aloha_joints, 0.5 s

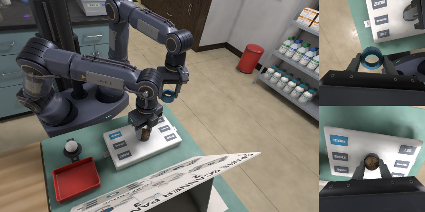R joints -30 45 7 59 -21 88 38, 512 22 57, 0 0 -100, 0 100 0, 37. L joints -59 29 -65 76 6 89 147, 458 182 120, 0 0 -100, -50 -86 0, 56. Torso joints 292. Base. Camera 812 -262 597, -47 54 -69, 66 74 12
[-1.031, 0.513, -1.132, 1.334, 0.113, 1.559, 2.572, 0.51, -0.521, 0.779, 0.126, 1.037, -0.368, 1.543, 0.672, 0.34, 0.292, 0.000, 0.000, 0.000]

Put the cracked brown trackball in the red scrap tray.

[-1.031, 0.513, -1.132, 1.334, 0.113, 1.559, 2.572, 0.42, -0.528, 0.774, 0.126, 1.002, -0.366, 1.584, 0.664, 0.28, 0.292, 0.000, 0.000, 0.000]
